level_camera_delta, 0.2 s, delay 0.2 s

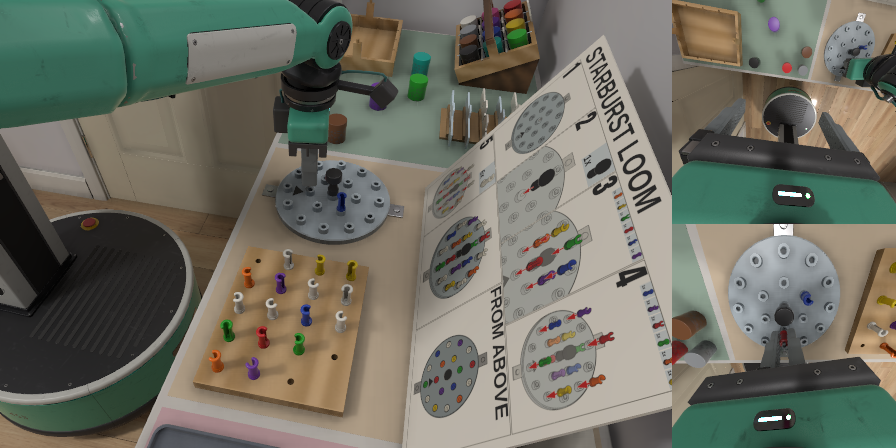R -19 453 518, 0 100 0, -1 0 -100, 11. L -45 183 739, 0 100 0, -22 0 -98, 110. Camera 1302, 3 73 68, 100 -4 0

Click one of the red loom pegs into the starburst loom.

R500508500500500500489 L500500500500500500500
